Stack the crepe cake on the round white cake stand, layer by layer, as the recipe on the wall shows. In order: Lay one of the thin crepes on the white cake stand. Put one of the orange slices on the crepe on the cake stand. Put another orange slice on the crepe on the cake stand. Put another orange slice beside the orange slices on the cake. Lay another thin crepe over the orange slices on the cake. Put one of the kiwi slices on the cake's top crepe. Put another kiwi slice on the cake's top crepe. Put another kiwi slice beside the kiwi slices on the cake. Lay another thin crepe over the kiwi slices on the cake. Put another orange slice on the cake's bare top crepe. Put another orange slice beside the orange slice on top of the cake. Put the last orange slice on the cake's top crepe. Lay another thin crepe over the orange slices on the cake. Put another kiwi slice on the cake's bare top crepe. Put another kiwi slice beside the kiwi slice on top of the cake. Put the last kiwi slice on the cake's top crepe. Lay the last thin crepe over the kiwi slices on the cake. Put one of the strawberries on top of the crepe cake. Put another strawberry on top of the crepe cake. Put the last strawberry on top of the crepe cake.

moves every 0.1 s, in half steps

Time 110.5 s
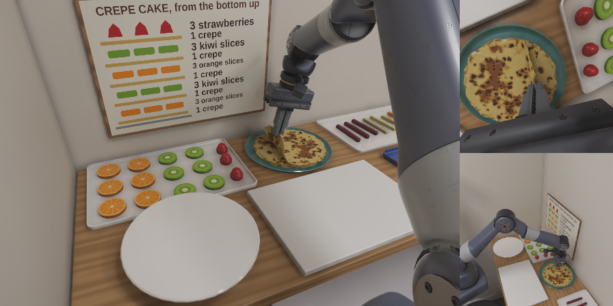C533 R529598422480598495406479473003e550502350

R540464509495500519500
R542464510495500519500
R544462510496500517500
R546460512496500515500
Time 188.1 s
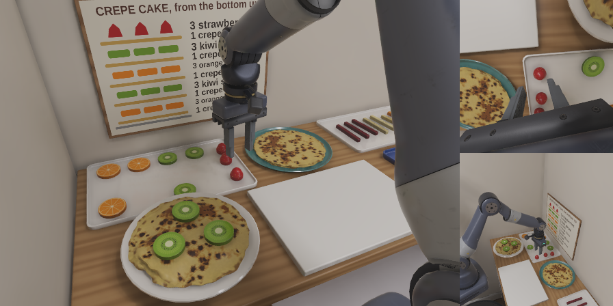C533 R504593393500600499418500443042e534487329

R551516588502524500500
R551516588502524500500
R548514582502524500500
R542516573502524500500
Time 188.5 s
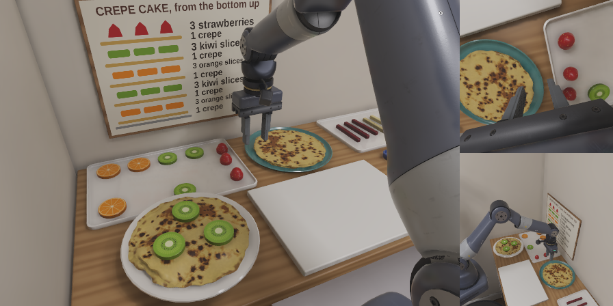C533 R515597414500600500408500461042e537496342

R531520552502524500500
R518522530500522500500
R508514513500514500500
hold
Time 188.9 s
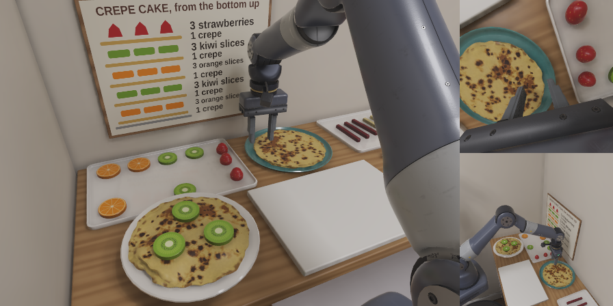C533 R519601420500600499404500473042e539502348

R502498498502500500500
hold
R500500498500500500488
R499510496
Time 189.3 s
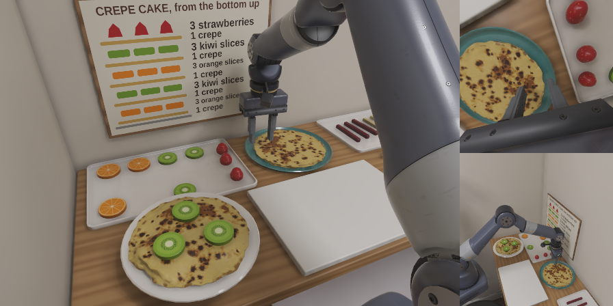C533 R519601420500600500404500473036e539502348

R497520492
R497530492
R499536494
R501528496
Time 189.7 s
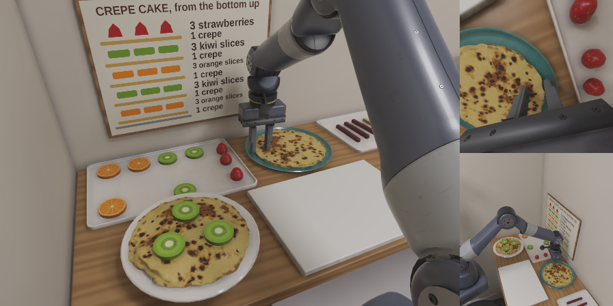C533 R518609419500600499404500473030e538504350

R502514498502500500490
R506506499
R510504501500500500480
R510504501
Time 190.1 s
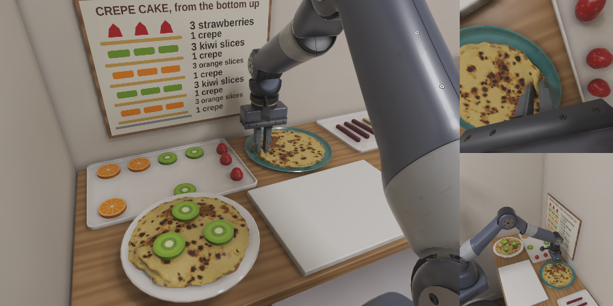C533 R520609419500600500404500473010e538504350

R510504501500500500494
R514504500500500500495
R512504500
R510504499
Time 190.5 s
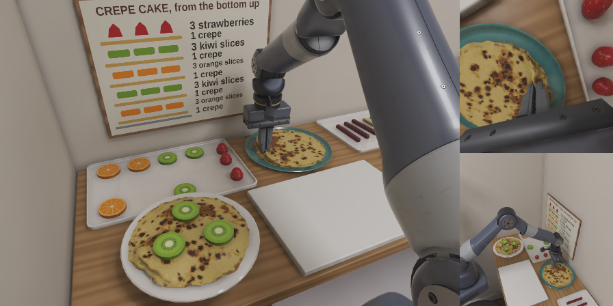C533 R522609420500600501404500473003e539504350

hold
hold
R502504498
hold
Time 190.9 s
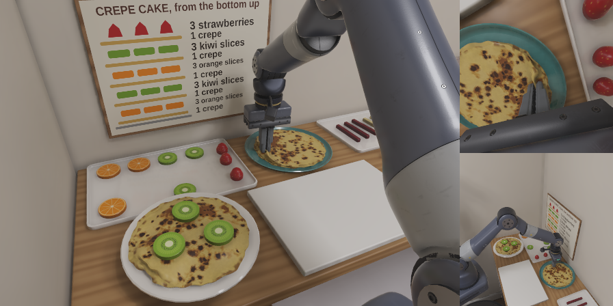C533 R522609420500600501404500473003e540504350

hold
R508492501497500506500
R512480502496500515500
R519470503496500517500
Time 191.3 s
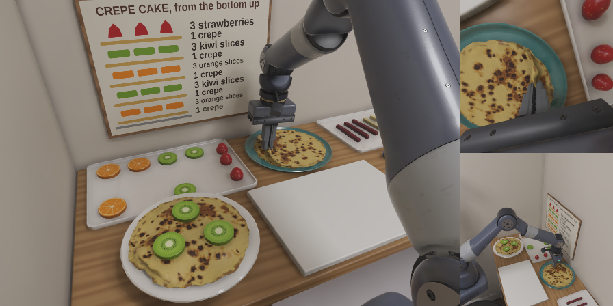C533 R523607420495600499404495473003e542504351

R521466503496500517500
R525464505496500517500
R527466506496500517500
R531466506494500517500
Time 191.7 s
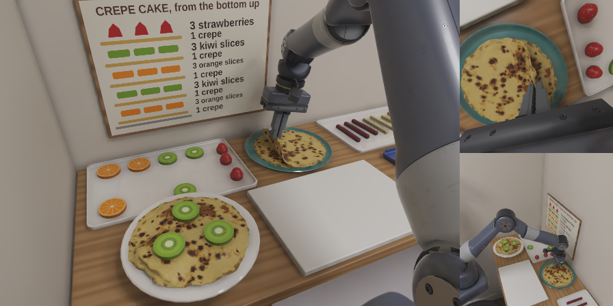C533 R529599422481598495406480474003e548502350

R535466507495500519500
R540468509495500519500
R544466510495500519500
R544462510496500517500
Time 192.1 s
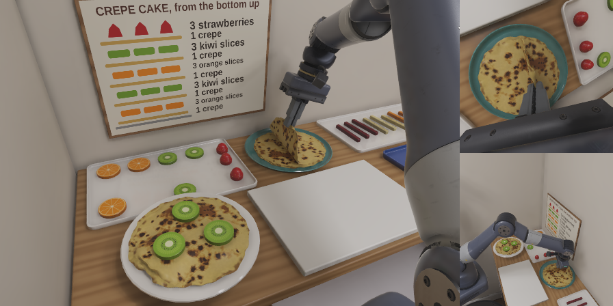C533 R538592425468594491409466475003e556503351

R546460510496500515500
R548456512497500510500
R546456512499500506500
R544452510499500506500
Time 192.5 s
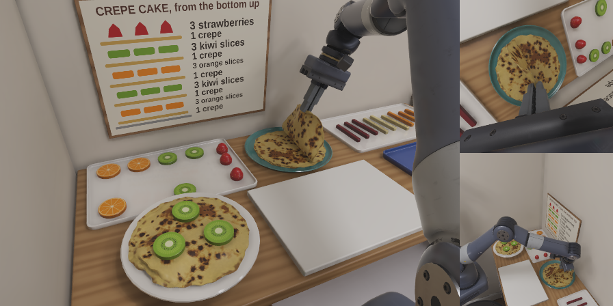C533 R547584427462592490412460475003e563504352

R540450509499500506500
R531448506
R525444505
R516444502
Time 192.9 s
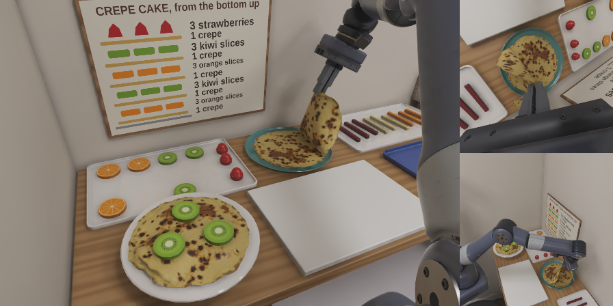C533 R555571429459591489413458475003e567505352

R508446501
R504450499
R502454498
R502472498
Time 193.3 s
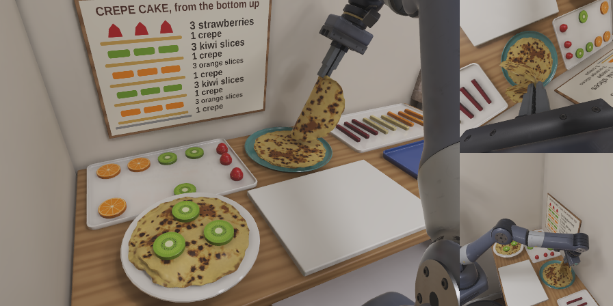C533 R556561429459591489413458475003e568505352

R500490498
hold
hold
R500498498
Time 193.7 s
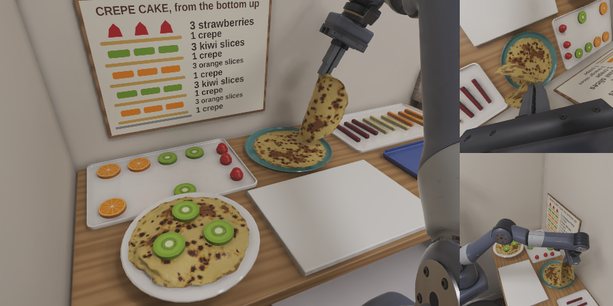C533 R556560429459591489413458475003e568505352

hold
hold
R499498496
hold
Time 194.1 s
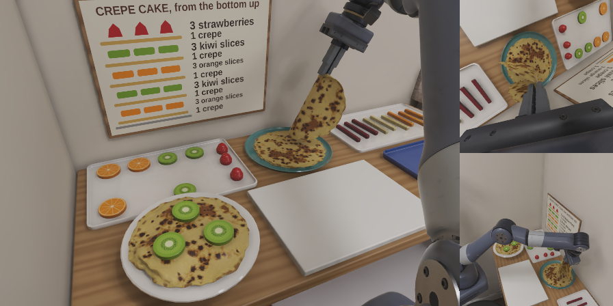C533 R556560429459591489413458475003e568505352

hold
hold
hold
hold
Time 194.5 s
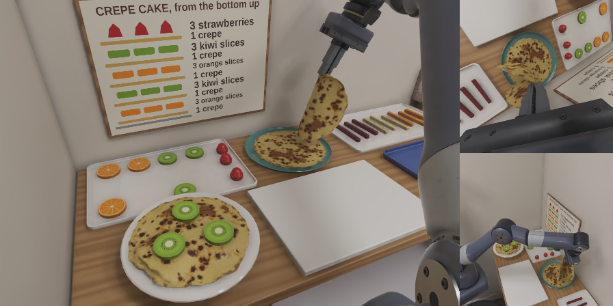C533 R556560429459591489413458475003e568504352

hold
hold
hold
hold
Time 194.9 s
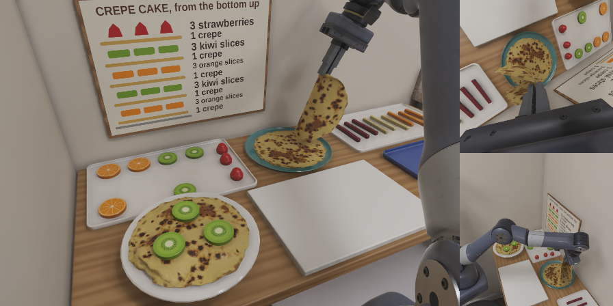C533 R556560429459591489413458475003e568504352

hold
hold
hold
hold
